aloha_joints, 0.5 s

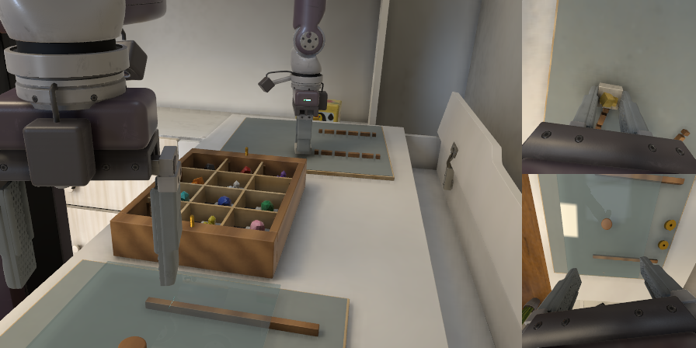R joints 46 46 16 96 1 21 28, 342 -480 172, 0 0 -100, 96 27 0, 94. L joints 14 66 18 96 -4 1 2, 397 272 35, 0 0 -100, -21 98 0, 35. Torso joints 819. Base. Camera 519 -747 361, -19 91 -37, 98 22 2
[0.244, 1.154, 0.307, 1.668, -0.072, 0.011, 0.043, 0.37, 0.806, 0.803, 0.284, 1.679, 0.009, 0.370, 0.482, 1.00, 0.819, 0.000, 0.000, 0.000]

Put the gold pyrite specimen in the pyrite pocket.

[0.204, 0.946, 0.337, 1.799, -0.054, 0.054, -0.088, 0.00, 0.806, 0.810, 0.276, 1.682, 0.009, 0.369, 0.483, 1.00, 0.820, 0.000, 0.000, 0.000]
